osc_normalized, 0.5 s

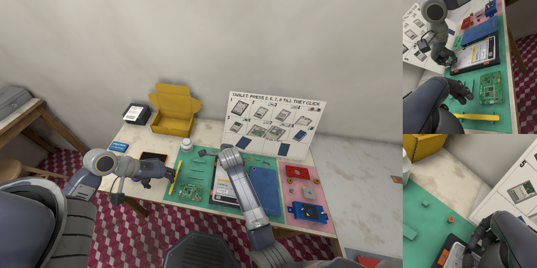R 492 -20 35, -1 0 -100, 100 -1 -1, 3, tips 18 33 107, 18 58 108, 6 45 64, -10 42 58, -22 41 52. L 300 210 121, 0 -1 -100, -50 87 0, 71, tips 15 -4 124, 24 -89 126, 6 -90 125, -10 -40 66, -22 -39 59. Base. Camera 107 15 697, 62 11 -78, 18 -98 0

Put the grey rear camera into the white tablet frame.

[0.006, 0.003, -0.098, 0.000, 0.000, 0.000, 1.00, 0.000, 0.000, 0.000, 0.000, 0.000, 0.000, 0.000, 0.000, 0.000, 0.000, 0.000, 0.000, 0.000, 0.000, 0.000, 0.000, 0.000, 0.000, 0.000, 0.000, 0.000, -0.47, 0.000, 0.000, 0.000, 0.000, 0.000, 0.000, 0.000, 0.000, 0.000, 0.000, 0.000, 0.000, 0.000, 0.000, 0.000, 0.000, 0.000, 0.000]
